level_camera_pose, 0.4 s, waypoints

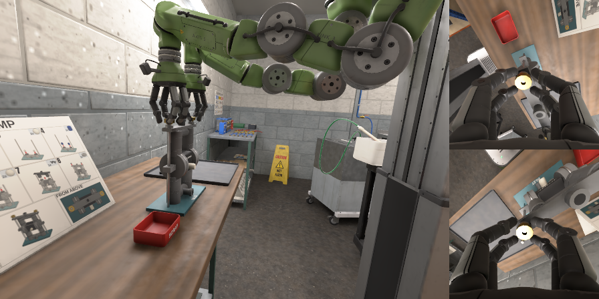R -117 41 828, 1 100 0, -69 1 -72, 21, tips 18 -19 147, 18 19 146, -18 19 147, -18 -19 146. L -154 40 641, 0 100 0, -83 0 57, 21, tips 18 18 147, 18 -18 147, -18 -19 146, -18 19 146. Base. Camera 318, 1 18 98, 100 -6 0
R471510457501600500431501428021t500500500i500500500m500500500r500500500 L462510410500600500417500557021t500500500i500500500m500500500r500500500 B500500500

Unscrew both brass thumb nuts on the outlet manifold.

R471510457500600500401501511022i500501500r500501500 L462510410500600500494500600022
